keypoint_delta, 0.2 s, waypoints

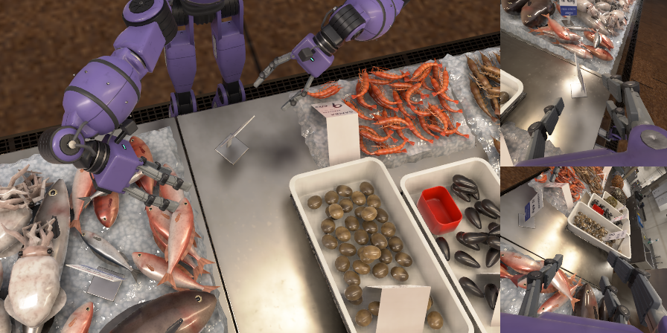R -54 1180 468, 79 61 -3, 37 -51 -78, 80. L 192 1303 776, -61 68 -40, -73 -30 61, 80. Camera 2509, 9 91 40, 100 -10 0

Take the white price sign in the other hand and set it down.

R500500500500500500500500500 L504494501500500502499500501
